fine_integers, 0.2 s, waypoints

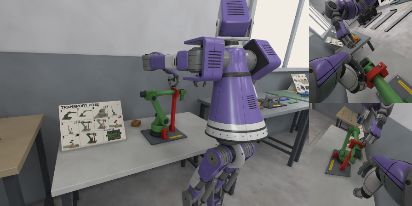R 453 -234 391, -2 -3 -100, 42 91 -3, 41, tips 15 19 124, 24 75 125, 6 75 126, -10 40 66. L 507 -4 391, 0 -1 -100, 15 99 -1, 20, tips 16 -28 124, 24 -64 125, 6 -63 124, -11 -43 56. Base. Camera -552 679 614, 86 -43 -29, -43 -90 4
45342,-23404,39127,-6765,-30568,502,4090,1472,1872,12441,2406,7461,12495,648,7463,12563,-987,4033,6592,50688,-447,39095,-2336,-31318,83,2003,1561,-2841,12365,2390,-6418,12485,613,-6268,12436,-1075,-4331,5560,0,0,0

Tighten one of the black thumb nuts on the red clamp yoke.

45286,-23391,39124,-6764,-30571,500,4124,1459,1897,12440,2411,7466,12493,645,7468,12559,-987,4056,6537,50685,-347,39095,-1926,-31346,83,1976,1561,-2741,12365,2390,-6518,12485,613,-6368,12436,-1028,-4286,5598,-13,2,1
